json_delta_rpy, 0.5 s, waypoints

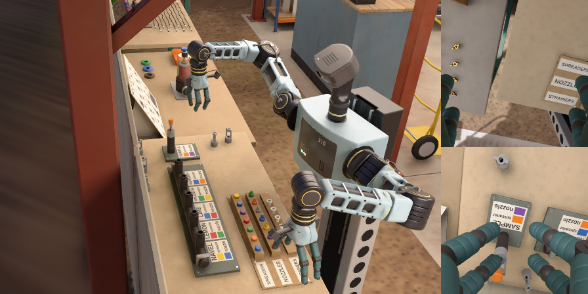R 330 -478 1107, 0 0 -100, 0 100 0, 27, tips 19 -21 131, 19 22 131, -19 22 131, -19 -22 131. L 462 400 1126, 0 0 -100, 0 -100 0, 112, tips 19 66 131, 19 -66 131, -19 -66 131, -19 66 131. Base. Camera 1113 1166 2076, -40 -74 -54, -89 45 5

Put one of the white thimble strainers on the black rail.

{"right": {"position": {"x": 79.8, "y": 118.5, "z": -57.5}, "rotation": {"roll": 16.9, "pitch": -10.8, "yaw": 12.5}, "thumb": {"thumb_x": 0.0, "thumb_y": -0.1, "thumb_z": 0.3}, "index": {"index_x": 0.0, "index_y": -0.5, "index_z": 0.3}, "middle": {"middle_x": 0.0, "middle_y": -0.5, "middle_z": 0.3}, "ring": {"ring_x": 0.0, "ring_y": 0.5, "ring_z": 0.3}}, "left": {"position": {"x": -0.1, "y": 0.0, "z": 0.1}, "rotation": {"roll": 0.0, "pitch": -0.1, "yaw": 0.0}}, "base": {"forward": -0.3, "left": 0.0, "turn_left": 0.0}}
